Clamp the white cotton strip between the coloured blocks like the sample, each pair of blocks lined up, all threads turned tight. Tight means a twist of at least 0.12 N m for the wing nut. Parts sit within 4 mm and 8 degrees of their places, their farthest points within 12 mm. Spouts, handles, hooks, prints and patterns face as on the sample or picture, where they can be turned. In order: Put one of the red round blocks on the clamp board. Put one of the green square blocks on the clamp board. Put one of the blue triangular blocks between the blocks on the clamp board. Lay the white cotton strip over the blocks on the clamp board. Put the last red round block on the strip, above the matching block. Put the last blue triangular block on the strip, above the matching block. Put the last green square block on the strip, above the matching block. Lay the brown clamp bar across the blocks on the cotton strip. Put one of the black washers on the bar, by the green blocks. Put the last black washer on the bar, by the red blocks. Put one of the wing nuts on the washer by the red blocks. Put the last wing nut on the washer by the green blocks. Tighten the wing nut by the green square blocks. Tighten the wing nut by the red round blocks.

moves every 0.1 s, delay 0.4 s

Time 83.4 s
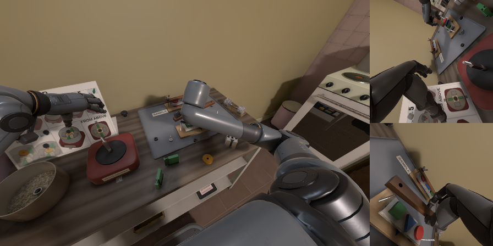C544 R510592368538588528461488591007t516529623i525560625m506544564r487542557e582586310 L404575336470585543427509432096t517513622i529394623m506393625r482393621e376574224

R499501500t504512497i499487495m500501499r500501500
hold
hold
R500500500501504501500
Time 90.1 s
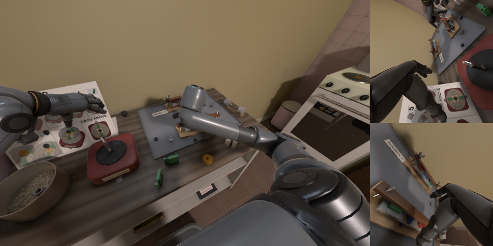C544 R514596368543588520478489597068t517487622i529601625m506544575r487540567e580589309 L404575336470585543427509432096t517513622i529394623m506393625r482393621e376574224

R498494499t500509502i500499500
R494489497500498501500t499515502i499494500
R482494493500493501500t500516497i499491499e495498506
R470503488499488501500t500512494i499492499e492501505
R462509485499485502500t500510488i499492493e489505504
R457513484499483503500t500512487i499489487
R456516483499482502500t500511490i499489485
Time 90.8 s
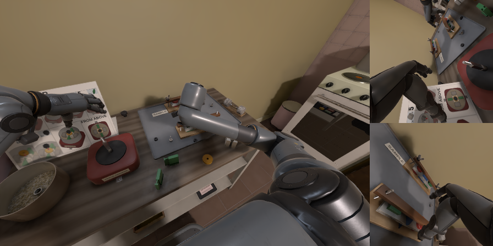C544 R512594367541589521475489596055t517498624i528595626m506544575r487540567e579588310 L404575336470585543427509432096t517513622i529394623m506393625r482393621e376574224

R457517483499482502500t500510495i499490490
R458519484498483503500t500507498i499490496
R457520484498483502500i499492499
R457522484498483502500
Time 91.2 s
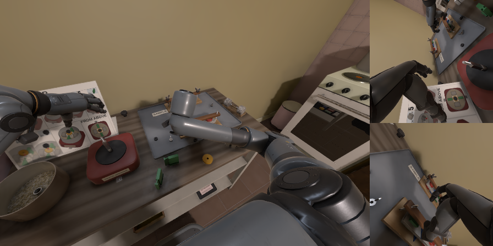C544 R495598360533590529454489588031t517514611i527581616m506544575r487540567e574590312 L404575336470585543427509432096t517513622i529394623m506393625r482393621e376574224

R460523485498484502500
R466522487498486502500e490504500
R473521490498488502500t500498500i500498499
R484519495499493501500t500504499i499493498m500500498r500500498
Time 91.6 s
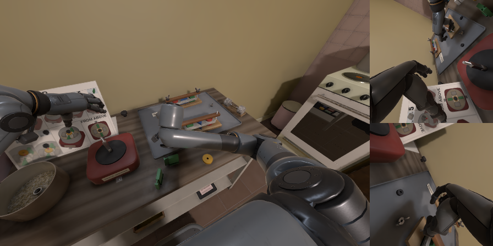C544 R475606353523591534432490573017t517523607i526569609m506544575r487540567e567593313 L404575336470585543427509432096t517513622i529394623m506393625r482393621e376574224

R495515498t500501500i500499500m500501500r500500501
R500508499t501505499i500497499m500500499r500500499
R500503500500500501500t500499501i500504501m500500501r500500501
hold
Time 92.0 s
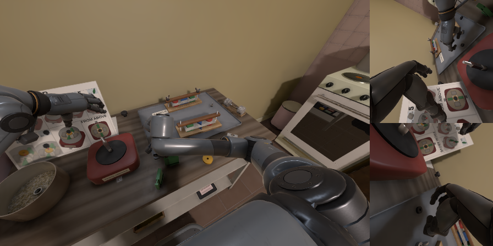C544 R461616348515593535420490559016t517523607i526567608m506544575r487540567e562596313 L404575336470585543427509432096t517513622i529394623m506393625r482393621e376574224

hold
R501499500
hold
R501502500
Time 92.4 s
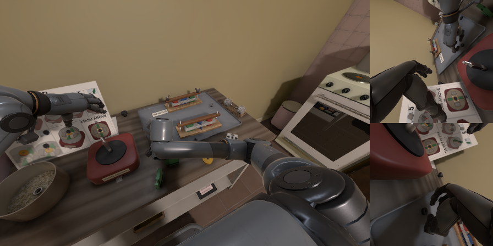C544 R460620347514593535419490558013t518526607i526566608m506544574r487540566e561597312 L404575336470585543427509432096t517513622i529394623m506393625r482393621e376574224

R500506501
R500509501
R500510500
R500508499
R500504499
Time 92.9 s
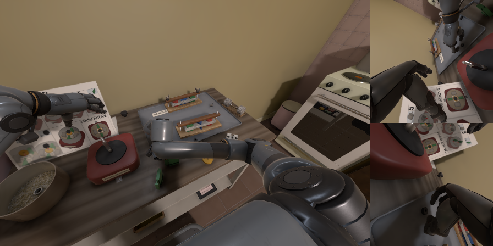C544 R460620348514593535419490558015t517524608i526568609m506544575r487540567e562597312 L404575336470585543427509432096t517513622i529394623m506393625r482393621e376574224

R500502500
hold
hold
Rt500505500i500495500
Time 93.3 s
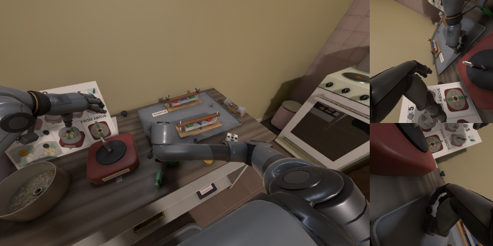C544 R460624348514593535419490558015t517524608i526568609m506544575r487540567e562598311 L404575336470585543427509432096t517513622i529394623m506393625r482393621e376574224

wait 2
Ri499495500
Rt500501500
Rt500502500i499495500
Rt500499499i500499499
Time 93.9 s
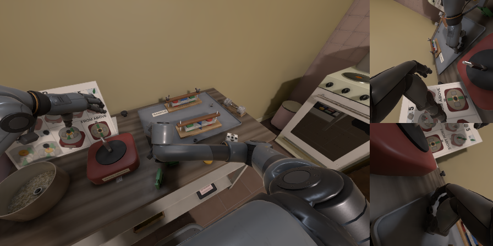C544 R460624348514593535419490558010t517527608i526564609m506544575r487540567e562599311 L404575336470585543427509432096t517513622i529394623m506393625r482393621e376574224

Rt501502498i500498498m500500497r500500497
R501496500
R502489500t501504499i500497499m500500497r500500497
R508481502m500500497r500500497
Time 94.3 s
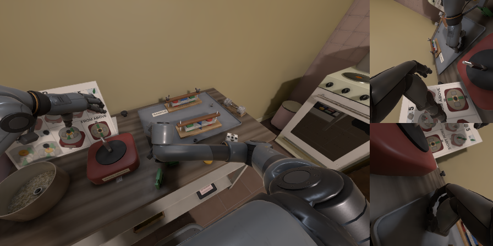C544 R460624348514593535419490558006t517529608i525560609m506544575r487540567e562599311 L404575336470585543427509432096t517513622i529394623m506393625r482393621e376574224

R517474506500501500500m500500497r500500497
R526470510500502500500i500496499m500500497r500500497
R533469513500503500500t500504499m500500497r500500497
R537469514500503500500e528481500
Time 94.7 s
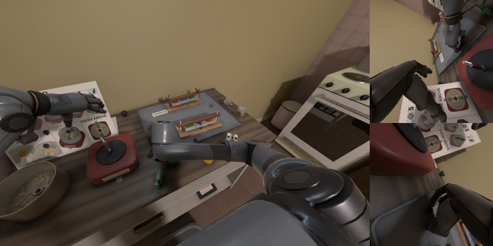C544 R461622348514593535419490558006t518530607i525560608m506544572r487540564e562598311 L404575336470585543427509432096t517513622i529394623m506393625r482393621e376574224

R539471514500503500500i499496499m500500497r500501498
R538476514500503499500
R534484513500503499500
R525493510
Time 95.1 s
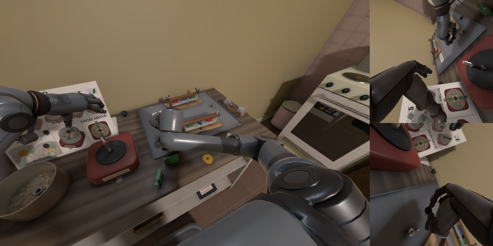C544 R471610352514593535421490560004t517530607i525559608m506544568r487540560e570593312 L404575336470585543427509432096t517513622i529394623m506393625r482393621e376574224

R512504505500501500500
R504508501500501500500
R500506500
hold
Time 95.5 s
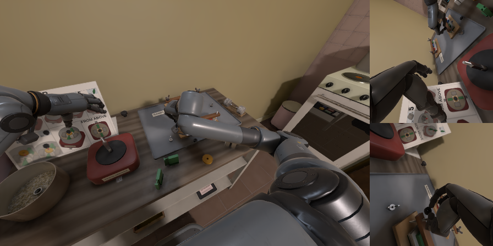C544 R488599358516593534424490564004t517530607i525558609m506544565r487541558e583586309 L404575336470585543427509432096t517513622i529394623m506393625r482393621e376574224

hold
hold
R500500500500500498500t502505499i500496498m500501500r500501500
R499502501500500497500
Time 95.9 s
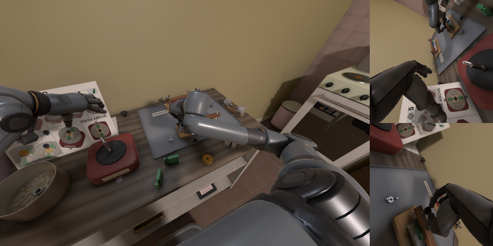C544 R491601359516593534424490565004t517530607i525558609m506544565r487541558e586586307 L404575336470585543427509432096t517513622i529394623m506393625r482393621e376574224

R499503501500500498500
R500503500
R500503500
hold
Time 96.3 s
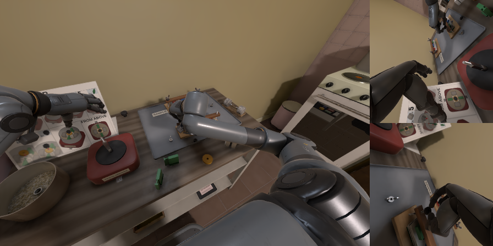C544 R491601359518592534424491565004t517530608i525558609m506544565r487542558e585586308 L404575336470585543427509432096t517513622i529394623m506393625r482393621e376574224

R500501500
hold
hold
R501503500499501502500
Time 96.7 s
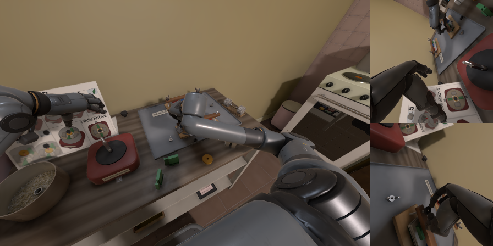C544 R491603360519592534424492565004t518530608i525558609m506545565r487542558e584586308 L404575336470585543427509432096t517513622i529394623m506393625r482393621e376574224

R502505501497501504500
R501507500498500504500
R500508500
R500507500500500500500
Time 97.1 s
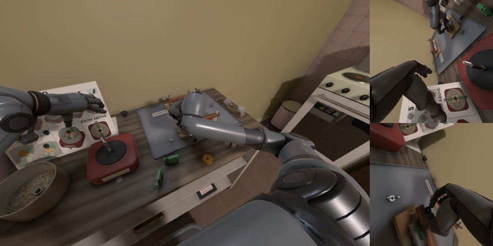C544 R491603360519592534424492565004t518530608i525558609m506545565r487542558e585586308 L404575336470585543427509432096t517513622i529394623m506393625r482393621e376574224

R500504500
hold
R500502500
hold
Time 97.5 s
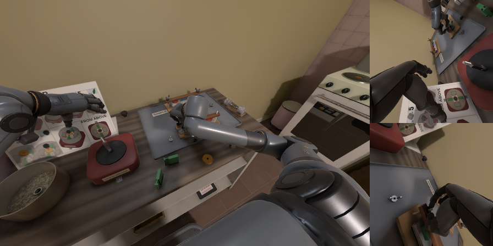C544 R491606360515594531425490565004t518530608i525558609m506545565r487542558e586588306 L404575336470585543427509432096t517513622i529394623m506393625r482393621e376574224

hold
Rt500502499i500498499
Rt501500500i500499500
Rt500499500i500501500
Rt500498500i500502500
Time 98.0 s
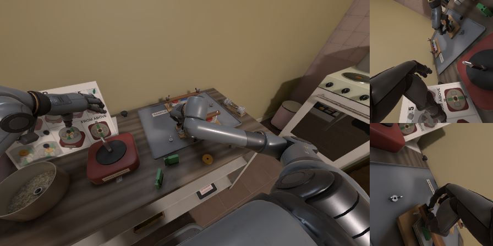C544 R491607360515594531425490565004t518531608i525558609m506545565r487542558e586588306 L404575336470585543427509432096t517513622i529394623m506393625r482393621e376574224

Rt500497500i500503500
Rt500496500i500504500
Rt500492501i501510500m500499504r500499503
Rt500495500i501508500m500500506r500499505
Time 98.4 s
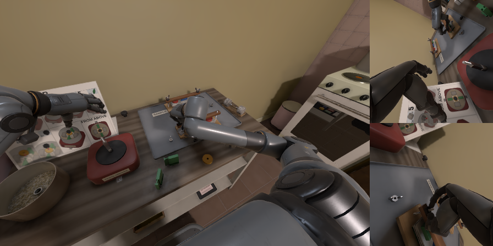C544 R491607360515594531425490565005t518530608i525559609m506545565r487542558e586588305 L404575336470585543427509432096t517513622i529394623m506393625r482393621e376574224

Rt500499500i501505500m500500506r500499506
Rm500500505r500499505
R500495500i500499500m500499504
R500487500r500500502
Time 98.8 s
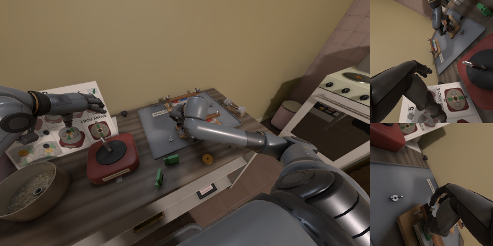C544 R491607360515594531425490565015t517524608i526566609m506544567r487541560e586588305 L404575336470585543427509432096t517513622i529394623m506393625r482393621e376574224

R503482498500496500500
R507483495499489500500r500500501
R510488493498485501500
R511493492498483501500
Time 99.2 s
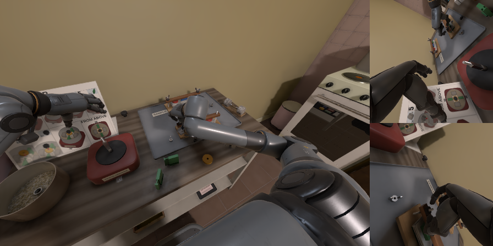C544 R491606360515594531425490565016t518524608i526568609m506544574r487540566e586588306 L404575336470585543427509432096t517513622i529394623m506393625r482393621e376574224

R511498491498481500500
R511501491498481500500
R511503492498481501500
R511505492498481501500
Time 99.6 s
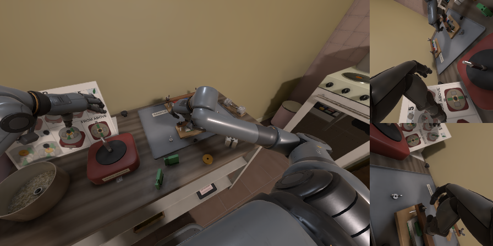C544 R494599358509594532415491552015t518524608i526568609m506543574r487540567e591583304 L404575336470585543427509432096t517513622i529394623m506393625r482393621e376574224

R511507492498482500500
R511508492498482499500
R511509492498481499500
R510511492498481500500
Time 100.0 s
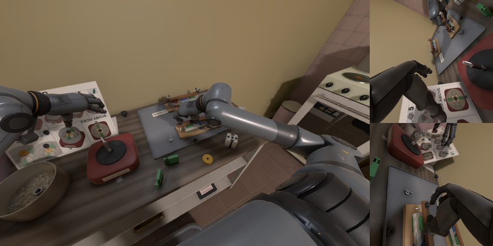C544 R499600354499595530404491525015t518524608i526568609m506543574r487540567e600577297 L404575336470585543427509432096t517513622i529394623m506393625r482393621e376574224

R510513492497481499500
R511515492497481499500
R510519493498483499500
R509525494499485499500
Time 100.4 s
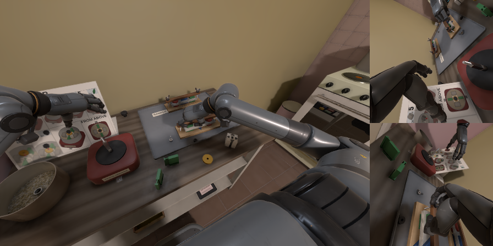C544 R503604350491596527400492497015t518524608i526568609m506543574r487540567e604574293 L404575336470585543427509432096t517513622i529394623m506393625r482393621e376574224

R506525495499489499500
R503520498
R501513500500499500500
hold
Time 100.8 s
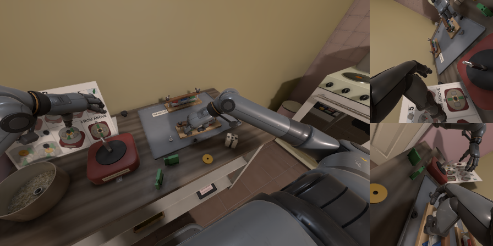C544 R507612347486597521405492470015t518524608i526568609m506543574r487540567e605576291 L404575336470585543427509432096t517513622i529394623m506393625r482393621e376574224

hold
hold
R500500500
R499501500
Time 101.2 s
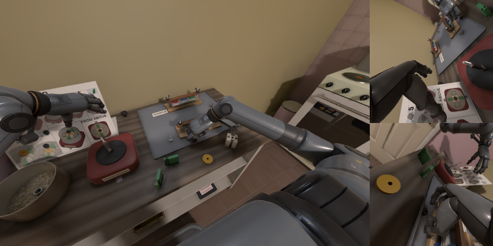C544 R509619346485597519407492464015t518524608i526568609m506543574r487540567e604579290 L404575336470585543427509432096t517513622i529394623m506393625r482393621e376574224

R499504500
R499508501
R499511500
R500510500
R500507500
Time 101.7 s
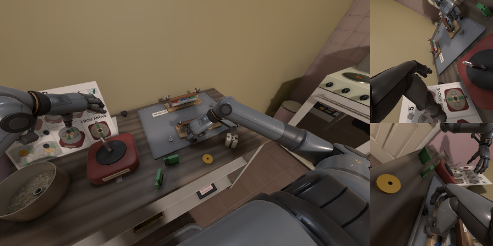C544 R508620346485597519407493464015t518524608i526568609m506543574r487540567e604579290 L404575336470585543427509432096t517513622i529394623m506393625r482393621e376574224

R500503500
R500501500
hold
hold
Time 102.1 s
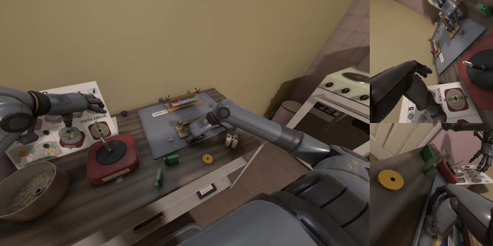C544 R508624346485597519407493464015t518524608i526568609m506543574r487540567e603580290 L404575336470585543427509432096t517513622i529394623m506393625r482393621e376574224

Rt500505500i500495500
R500501500
Ri500495500
Ri500495500
Ri500495500
Rt500502500i500495500
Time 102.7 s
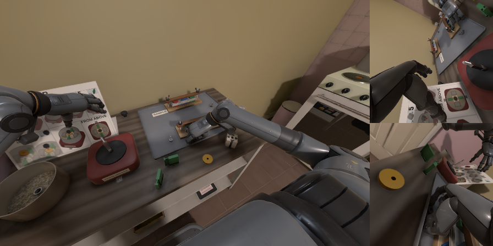C544 R508624346485597519407493464011t517526608i526565609m506543574r487540567e603581290 L404575336470585543427509432096t517513622i529394623m506393625r482393621e376574224

Rt500499499i500499499
Rt500502499i500498498m500500498r500500498
R501497500m500500497r500500497
R501489500t501504499i500497499m500500497
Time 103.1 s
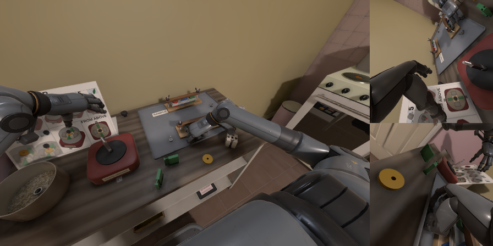C544 R508625346485597519407493464006t517529608i525560609m506543574r487540567e603581290 L404575336470585543427509432096t517513622i529394623m506393625r482393621e376574224

R503480504500501500500t501503499m500500497r500500497
R509472511500504500500t501502500i500498500m500500497r500500497
R517469519500507500500m500500497
R524470526500509500500r500501498
